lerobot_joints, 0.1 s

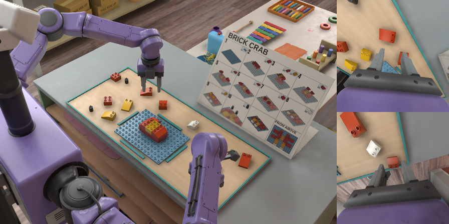R joints 88 86 100 126 -45 -119 -97, 393 -342 56, 0 0 -100, -5 -100 0, 46. L joints 121 22 53 79 97 89 64, 573 130 69, 0 1 -100, 74 -67 0, 46. Torso joints 605. Base. Camera -112 -772 1004, 47 55 -68, 76 -65 0
{"right_j1.pos": 88.3, "right_j2.pos": 86.2, "right_j3.pos": 99.6, "right_j4.pos": 125.9, "right_j5.pos": -45.3, "right_j6.pos": -118.7, "right_j7.pos": -97.1, "right_grip.pos": 49, "left_j1.pos": 121.2, "left_j2.pos": 22.1, "left_j3.pos": 53.1, "left_j4.pos": 79.2, "left_j5.pos": 97.3, "left_j6.pos": 89.4, "left_j7.pos": 64.3, "left_grip.pos": 49, "t1.pos": 605.4, "forward.pos": 0.0, "left.pos": 0.0, "turn_left.pos": 0.0}

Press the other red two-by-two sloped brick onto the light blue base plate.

{"right_j1.pos": 86.9, "right_j2.pos": 86.2, "right_j3.pos": 98.3, "right_j4.pos": 126.0, "right_j5.pos": -48.7, "right_j6.pos": -115.6, "right_j7.pos": -98.1, "right_grip.pos": 49, "left_j1.pos": 121.2, "left_j2.pos": 22.1, "left_j3.pos": 53.1, "left_j4.pos": 79.2, "left_j5.pos": 97.3, "left_j6.pos": 89.4, "left_j7.pos": 64.3, "left_grip.pos": 49, "t1.pos": 605.4, "forward.pos": 0.0, "left.pos": 0.0, "turn_left.pos": 0.0}
